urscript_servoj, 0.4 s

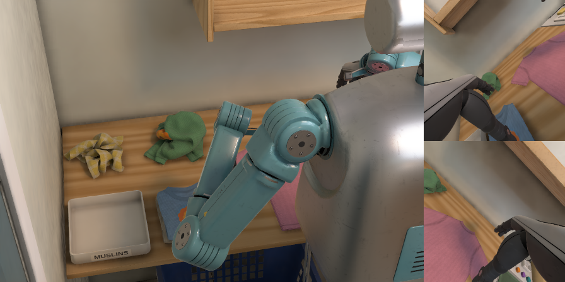R joints 50 25 -58 114 23 -98 62, 465 -89 254, 0 0 -100, 100 0 0, 96, tips 15 -12 123, 21 106 124, 4 106 125. L joints -9 35 1 143 23 -90 27, 338 283 217, 0 0 -100, -100 0 0, 96, tips 15 12 123, 21 -106 124, 4 -106 125. Torso joints 479. Base. Camera -791 577 1234, 75 -17 -64, -21 -98 1
servoj([0.8753, 0.4301, -1.0045, 1.9882, 0.4018, -1.7129, 1.0750]) # right
rq_move(0) # right
set_thumb([0.015, -0.012, 0.123]) # right
set_index([0.021, 0.106, 0.124]) # right
set_middle([0.004, 0.106, 0.125]) # right
servoj([-0.1547, 0.6150, 0.0089, 2.4944, 0.4069, -1.5689, 0.4731]) # left
rq_move(0) # left
set_thumb([0.015, 0.012, 0.123]) # left
set_index([0.021, -0.106, 0.124]) # left
set_middle([0.004, -0.106, 0.125]) # left
set_torso([0.479])
set_base([0.000, 0.000, 0.0000])

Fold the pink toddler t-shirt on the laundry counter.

servoj([0.8778, 0.4256, -1.0066, 1.9814, 0.4008, -1.7131, 1.0738]) # right
servoj([-0.1561, 0.6157, 0.0123, 2.4901, 0.4102, -1.5630, 0.4708]) # left
set_base([0.004, 0.002, -0.0174])
